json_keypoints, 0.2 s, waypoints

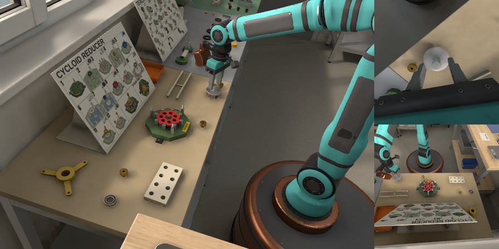R 527 -240 788, 0 0 -100, 45 90 0, 50. Camera 461 851 1465, 11 -76 -64, -97 -23 10
{"arm": {"points": [527.1, -240.7, 907.7, 511.5, -271.3, 787.6, 542.6, -208.8, 787.9]}}

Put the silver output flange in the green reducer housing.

{"arm": {"points": [526.8, -240.6, 898.9, 511.4, -271.5, 778.7, 542.5, -209.0, 779.0]}}
